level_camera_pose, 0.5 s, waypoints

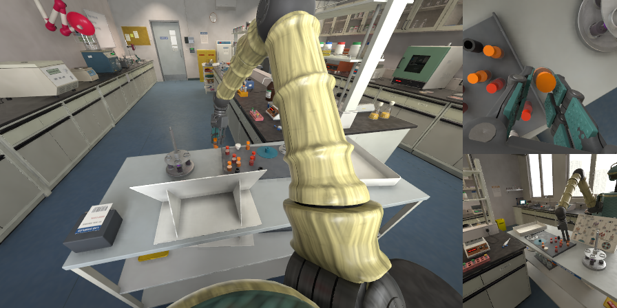R -79 455 757, -12 98 -16, -80 0 60, 28. Base. Head -37 36. Camera 607, 0 59 81, 100 0 0
R480614439488598484420500560028 B500500500 E500500

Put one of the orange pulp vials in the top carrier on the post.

R453611432487598484420500560012 B501500500
